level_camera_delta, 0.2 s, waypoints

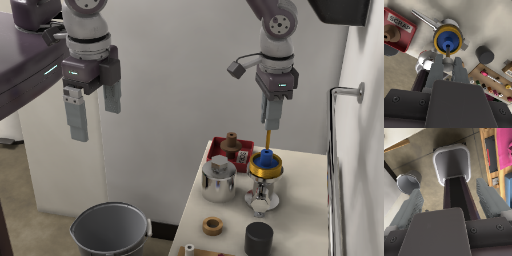R -160 440 744, 0 100 0, -40 0 -92, 94. L 171 540 912, 1 100 0, 18 -1 -98, 19. Camera 758, 1 52 85, 100 -1 0

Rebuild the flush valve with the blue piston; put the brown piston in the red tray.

R500501500500500500500 L500507500500500500497
